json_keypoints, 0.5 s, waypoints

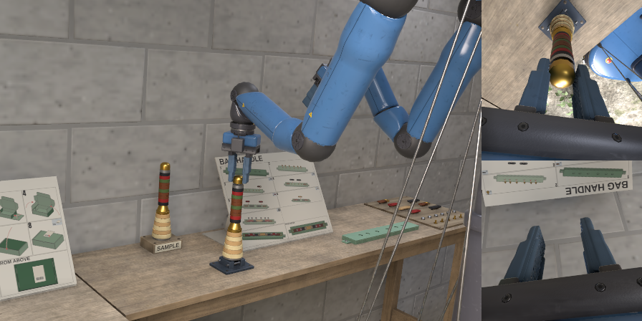R 557 -219 461, 59 0 -81, 0 100 0, 43. L 552 86 260, 0 1 -100, -88 -47 0, 29. Base. Camera -514 1198 622, 68 -71 -20, -71 -70 8
{"right": {"points": [486.5, -219.2, 558.1, 557.1, -250.3, 460.9, 557.1, -187.4, 461.2]}, "left": {"points": [552.2, 85.5, 379.7, 530.3, 74.6, 259.6, 573.8, 97.8, 259.7]}, "base": [0.0, 0.0, 0.000]}

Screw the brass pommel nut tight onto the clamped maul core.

{"right": {"points": [486.7, -219.3, 558.0, 557.3, -250.3, 460.8, 557.3, -187.4, 461.1]}, "left": {"points": [551.9, 85.7, 379.2, 534.4, 98.4, 259.2, 570.4, 74.0, 259.3]}, "base": [0.1, 0.1, 0.000]}
